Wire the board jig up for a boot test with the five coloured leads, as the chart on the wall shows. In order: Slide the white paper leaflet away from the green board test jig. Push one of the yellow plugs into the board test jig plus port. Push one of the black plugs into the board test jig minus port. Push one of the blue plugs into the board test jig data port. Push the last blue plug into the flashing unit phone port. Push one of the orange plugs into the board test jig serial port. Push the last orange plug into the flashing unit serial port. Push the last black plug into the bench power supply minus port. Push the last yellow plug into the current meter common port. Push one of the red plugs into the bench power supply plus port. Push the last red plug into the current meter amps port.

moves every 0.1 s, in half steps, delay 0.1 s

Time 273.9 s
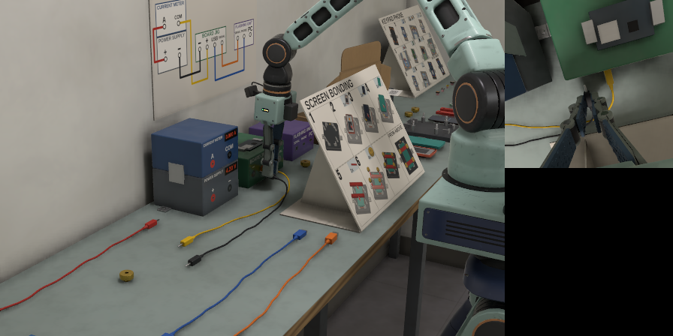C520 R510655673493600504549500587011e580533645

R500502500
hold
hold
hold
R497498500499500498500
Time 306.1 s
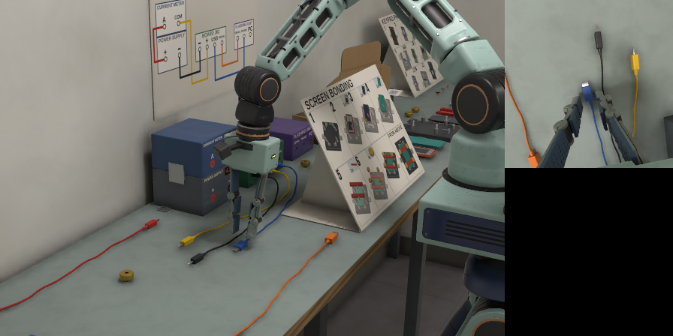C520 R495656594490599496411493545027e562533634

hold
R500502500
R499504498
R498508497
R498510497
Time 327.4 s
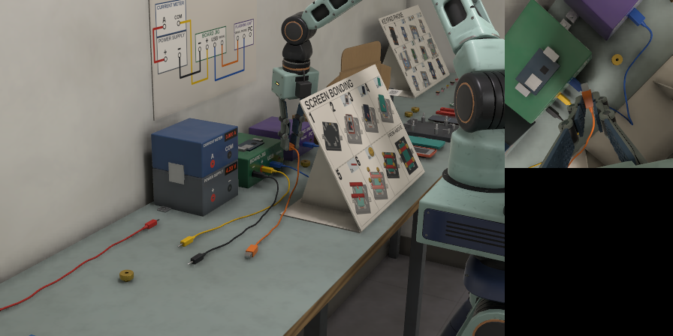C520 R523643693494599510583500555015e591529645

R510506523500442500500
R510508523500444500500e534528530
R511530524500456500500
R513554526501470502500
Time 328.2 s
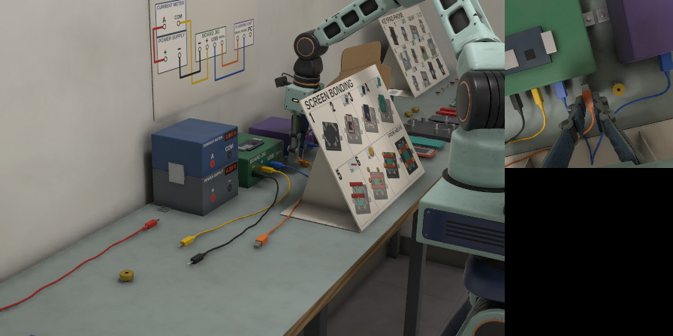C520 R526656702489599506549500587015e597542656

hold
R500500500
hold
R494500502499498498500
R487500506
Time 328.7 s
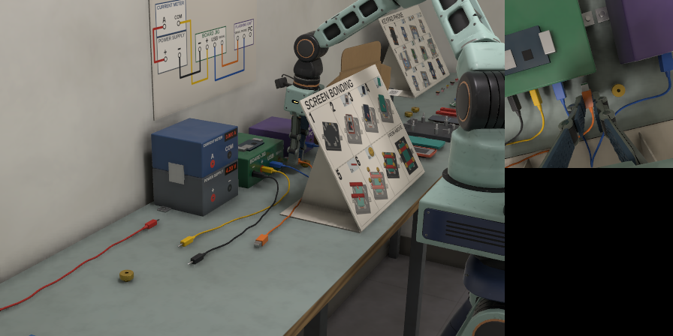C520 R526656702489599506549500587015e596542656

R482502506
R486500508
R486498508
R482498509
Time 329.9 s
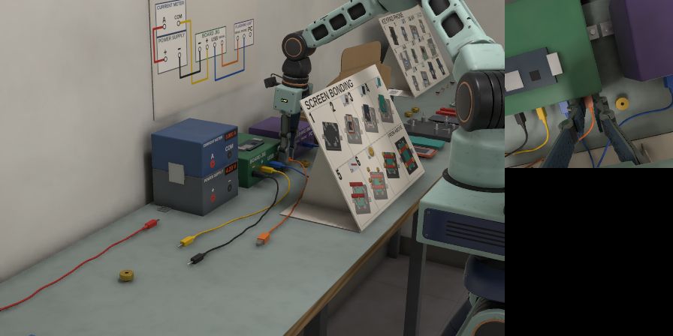C520 R520656705490599506549499587015e593546657

hold
hold
R502500499
R501500502499500498514
hold
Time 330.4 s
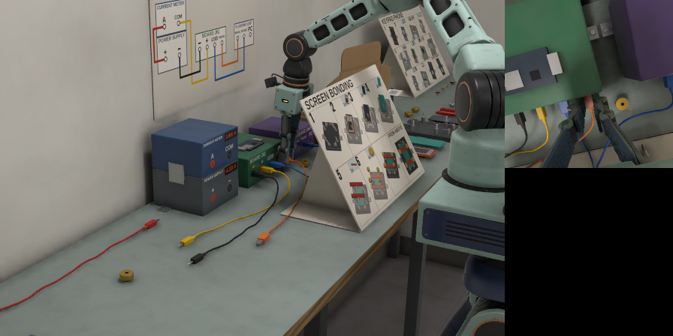C520 R520656705490599506549500587015e592546657

hold
hold
R500498500
R503486498
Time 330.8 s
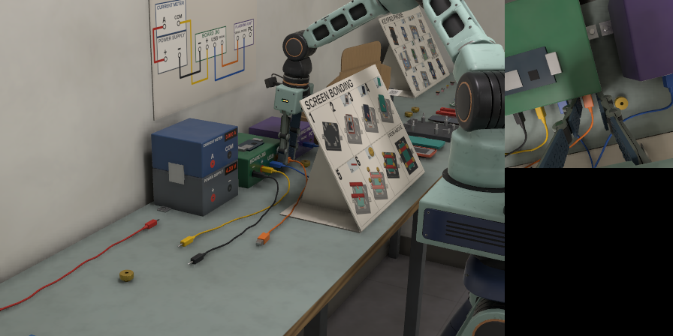C520 R521656705490599506549500587029e592546657

R508470494500498500500
R513450484500486500500
R513440477500470500500
R506454475499456498500
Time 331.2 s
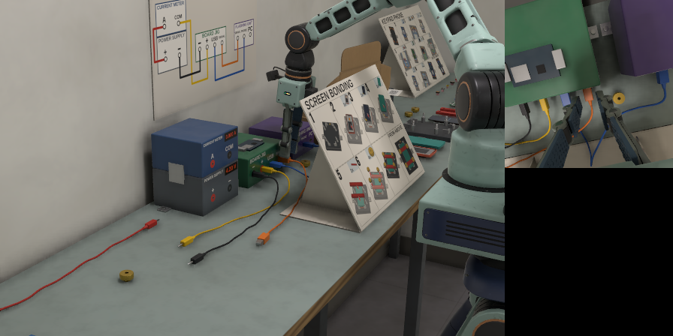C520 R523648702490599505542499591029e597540654

R496480475498448497500
R491494476498444497500e510514510
R490492475499442498500e509516511
R491490476500442497500e506512508
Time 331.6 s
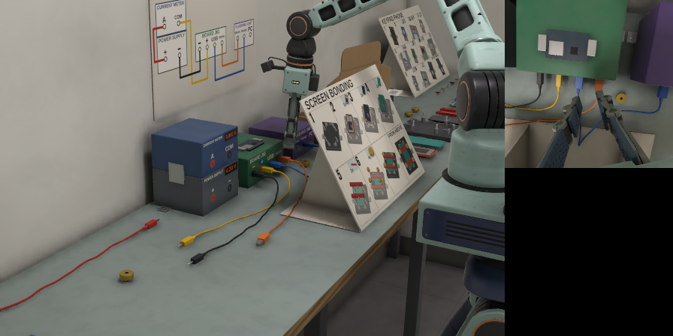C520 R522643697490600501503500600029e599541655

R491492476500444497500
R491492476500444497500
R492492473500442497500
R490492475499442498500
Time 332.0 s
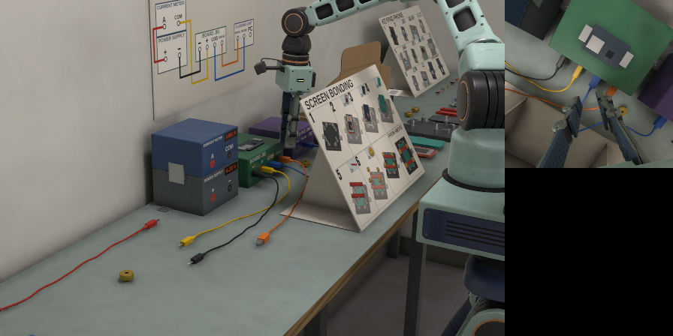C520 R520641691493600498460499592029e599542656

R491492472499444498500
R488492466502444499500e497506502
R481492454502444499500e493504501
R471494434502448499500e485498497
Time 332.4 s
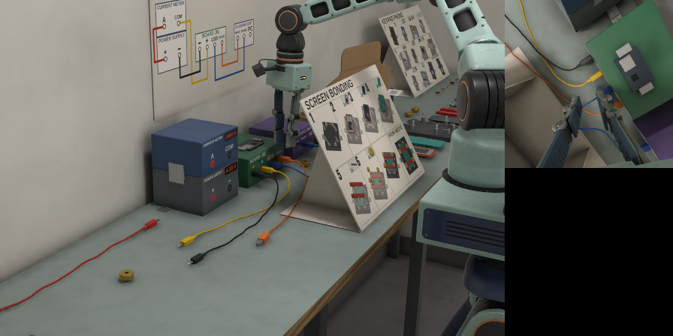C520 R517639684496600496425500566029e598544657

R462494416502454499500e475492491
R456496405502466499500e467488488
R453498402500480500500e460488485
R452500400500490500500e456488483
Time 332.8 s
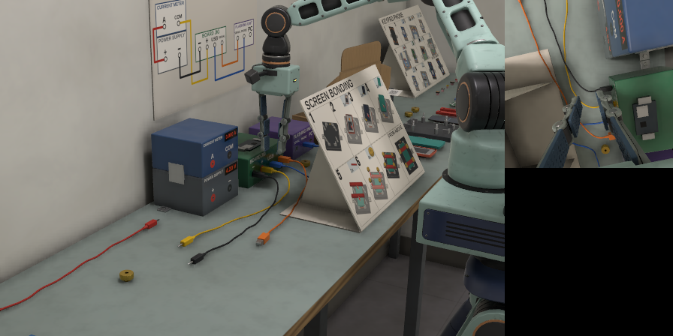C520 R509638665498600496408500540029e591541654

R453502402e452490482
R454504399e451490480
R459504400e453492479
R468504398
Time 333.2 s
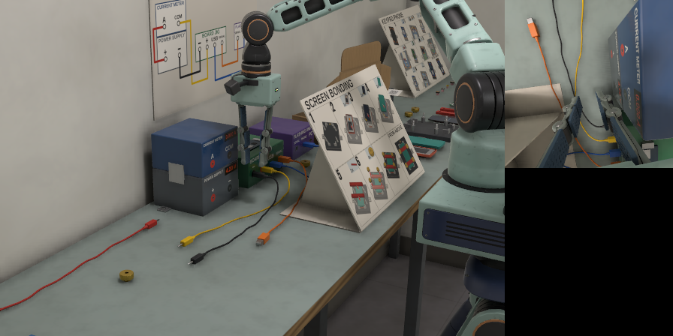C520 R498639643498600496407500538029e580539650

R478508395
R497512393
R518514397
R541518407e499478483
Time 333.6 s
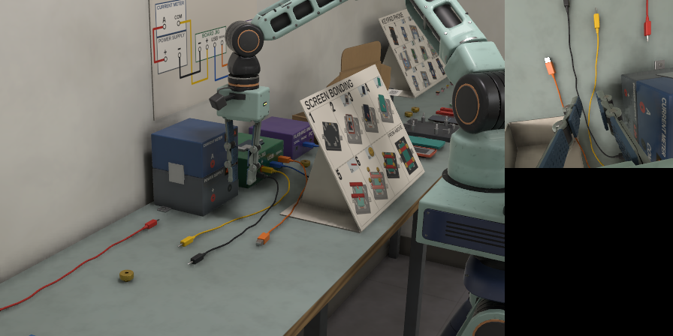C520 R495641620498600496407500538029e573534643

R556526420e507482487
R551544442e498492491
R533558461e483508498
R515554480
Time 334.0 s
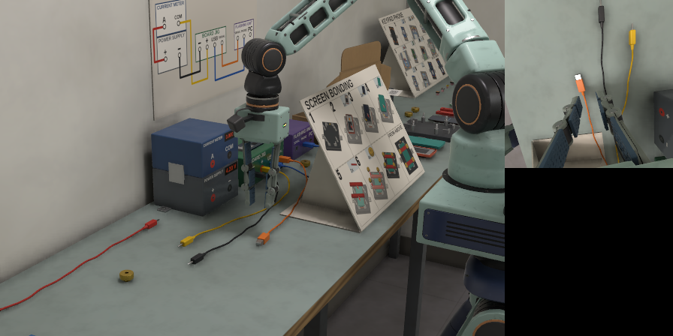C520 R505649604498600496407499538029e572532640

R503538495
R502520499
hold
hold
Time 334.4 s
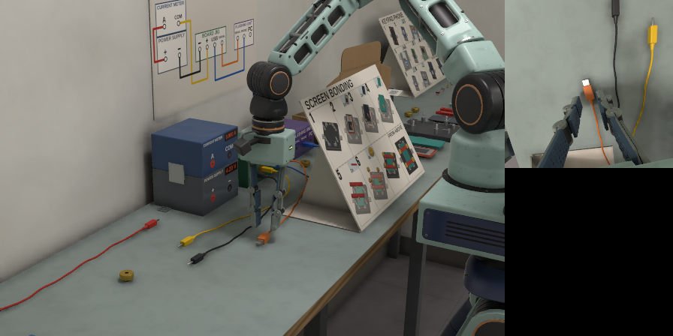C520 R507656602498600496407500538029e569534641

hold
R498502501
R497504500
R499506498
R499508498
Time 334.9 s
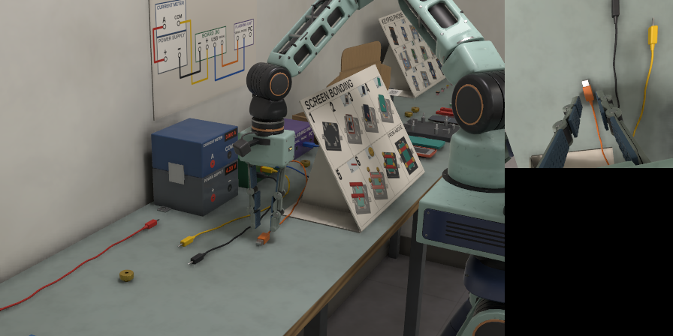C520 R506657602498600496407500538029e569535641

R499510498500502500500
R499510498
R499510498
R499510498
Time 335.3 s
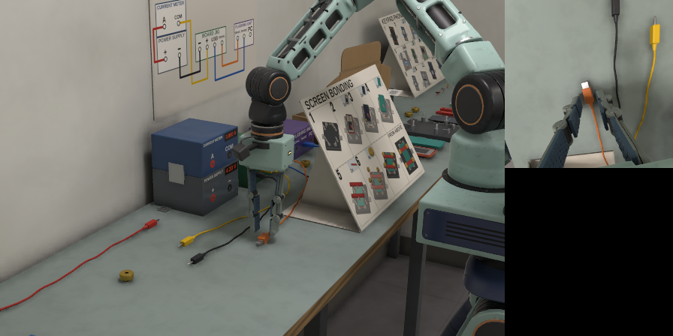C520 R506659602498600496408500539029e567536641

R499510498
R500510500
R500510500
R500510500
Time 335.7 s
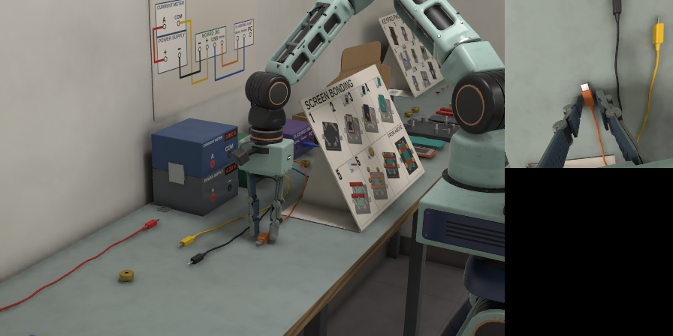C520 R506661602498600496408500539029e566537641

R500510500
R500510500
R500510500
R500510500
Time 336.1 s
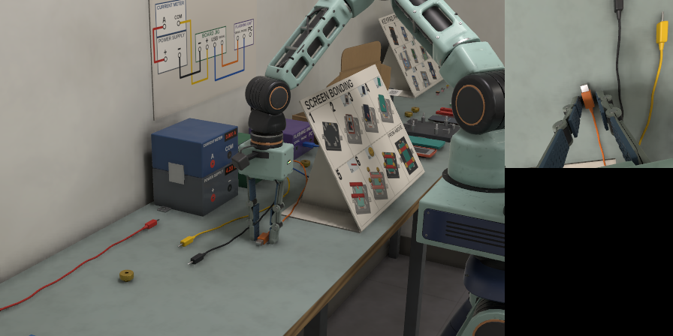C520 R506663602498600496408500539029e565538641

R500500500
hold
hold
hold
hold
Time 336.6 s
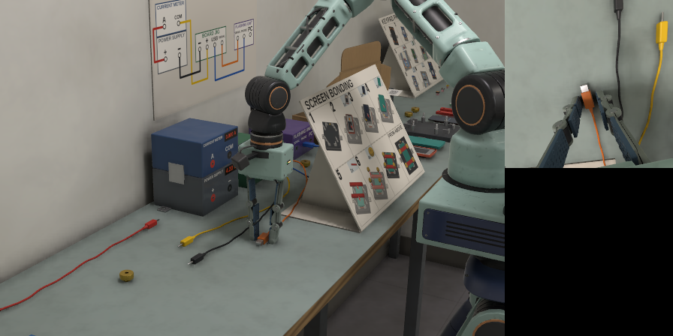C520 R506663602498600496408500538029e565538641

hold
R500500500500500500490
R500500500500500500471
hold
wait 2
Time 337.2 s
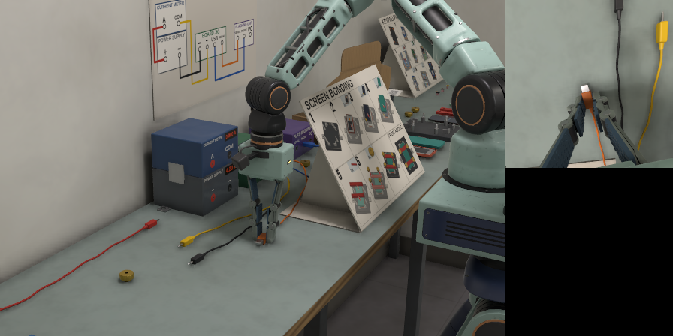C520 R506663602498600496408500538015e565538641

hold
R500492500
R500478500
R493458508
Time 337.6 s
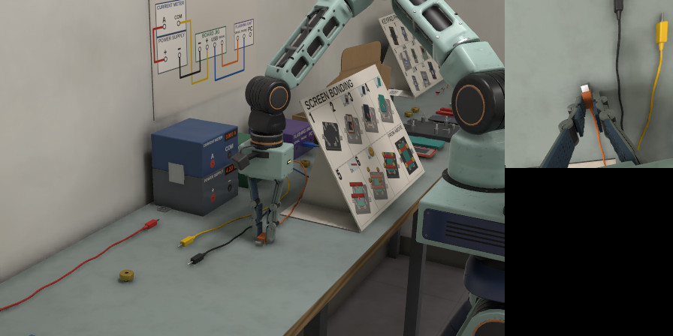C520 R506662602498600496408500539015e566536640

R482436519
R467432539
R449444558e512510516
R445458576e506522523
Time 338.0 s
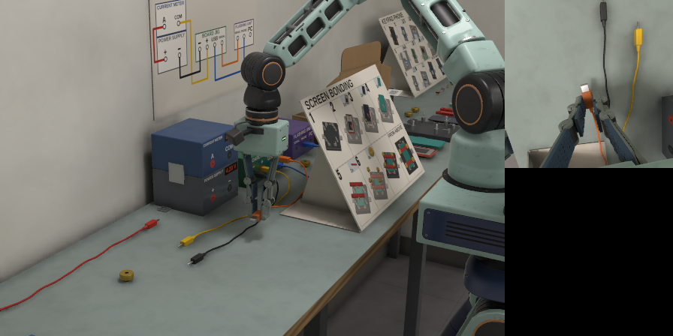C520 R500648608498600496408500538015e571534641

R459468591e511520524
R483474598e524514524
R505480600e537510524
R519488595
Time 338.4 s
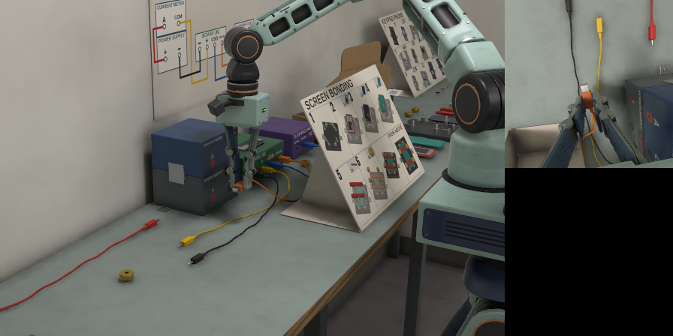C520 R494642628498600495408500538015e576538647

R524494583
R521496560
R514498537
R513498533
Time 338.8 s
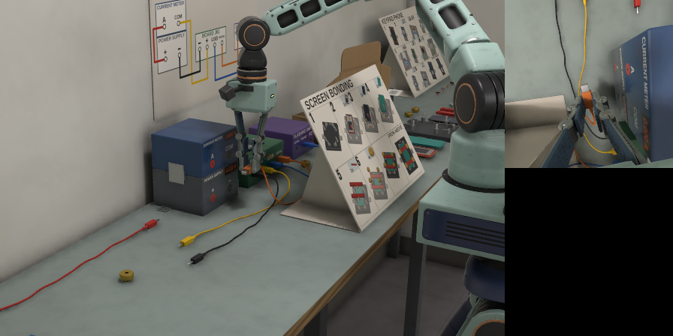C520 R499640644498600495408500539015e582539650

R522498547
R532498566e533512520
R538498584
R543498593
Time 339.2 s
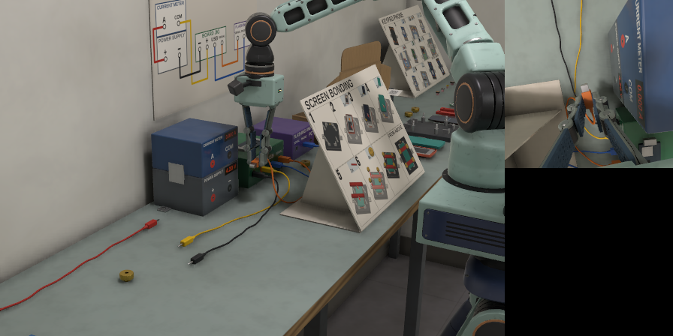C520 R504640656498600496408500538015e589540653

R546500597
R545500592e534520517
R543500583e531520516
R534500565
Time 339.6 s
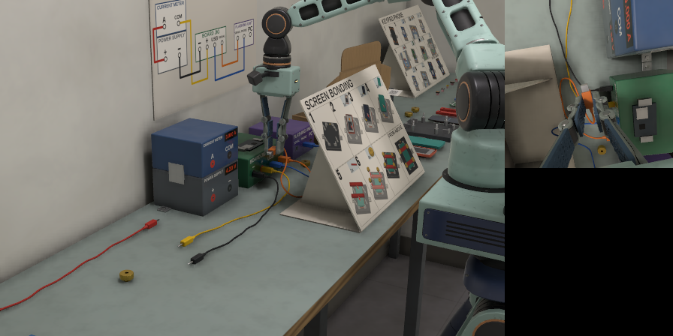C520 R514640676498600495408500539015e597544657

R523500543
R518502532
R520500538
R528502555
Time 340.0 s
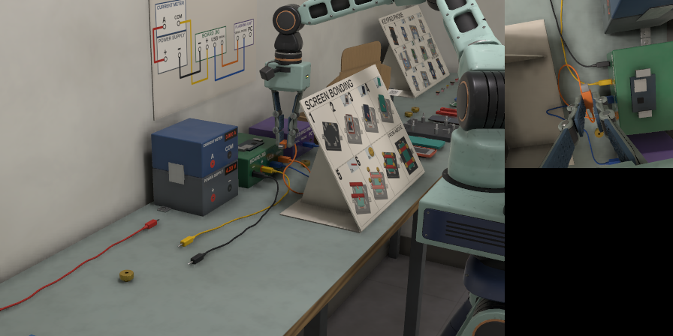C520 R520639686498600496408500538015e600546658

R538504574
R540506580e515532516
R537508573
R528508555
